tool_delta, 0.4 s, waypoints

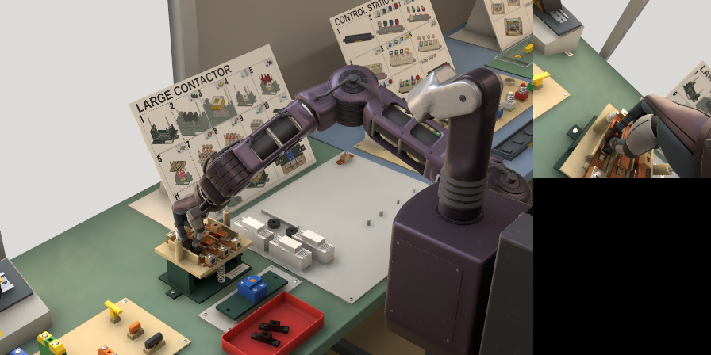R -149 883 1227, 0 100 0, -74 0 67, 6, tips 13 25 104, 13 51 106, 5 37 56, -8 34 50, -18 33 45. Base. Camera 979, 0 52 85, 100 1 0

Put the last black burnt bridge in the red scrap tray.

R500499480500500500494t501512496i502486495m500501497r500500498l500500498 B500500500
